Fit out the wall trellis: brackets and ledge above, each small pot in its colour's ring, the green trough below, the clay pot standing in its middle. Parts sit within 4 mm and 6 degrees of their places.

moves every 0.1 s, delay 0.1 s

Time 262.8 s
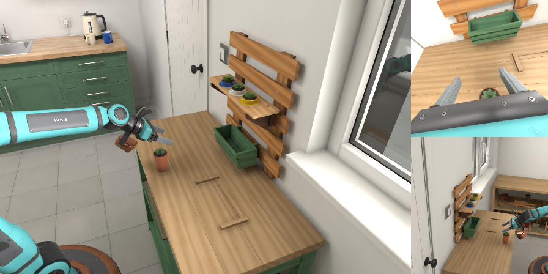C532 R459654493571560537546500411086

R463518472499497501500
R478516482
R489512491
R496507497
hold
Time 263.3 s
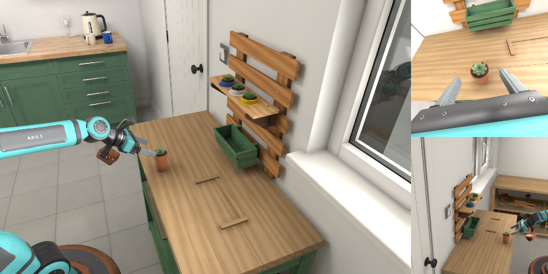C532 R446660483569561538549500413086

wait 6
R499499500
hold
hold
R505504503
R511509507500500501500
R517516511
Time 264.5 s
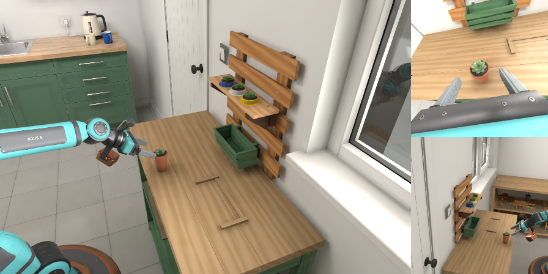C532 R446661483569561538549500413086

R521519513
R520518512
R518516510
R512511506
R508507504
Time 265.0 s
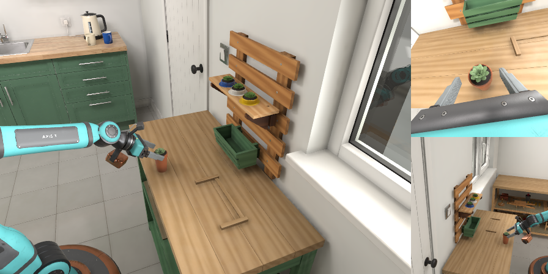C532 R453668488568562538549500413086

hold
hold
hold
R500499499500500500467
hold
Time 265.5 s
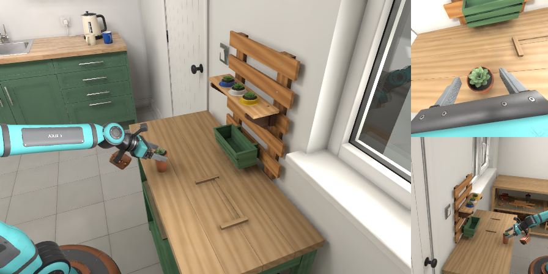C532 R455670489569562538549500413086

hold
hold
hold
R499499499500500500495
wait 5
R498499499
hold
hold
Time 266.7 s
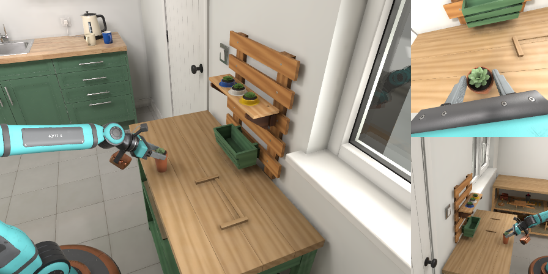C532 R455670489568562539549500413057

hold
hold
R499491499
R502482500
R515471502500500499500
R530465505501501499500
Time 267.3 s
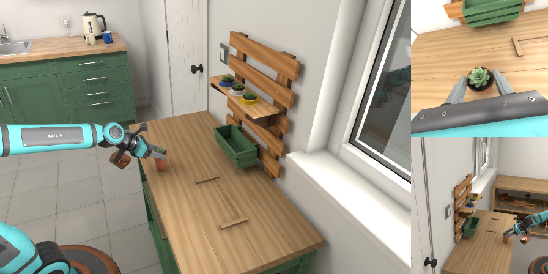C532 R455668489568562538549500413057

R547462508501502498500
R558460510501503498500
R564459511501503498500
R567458511501503498500
R567457511501503498500
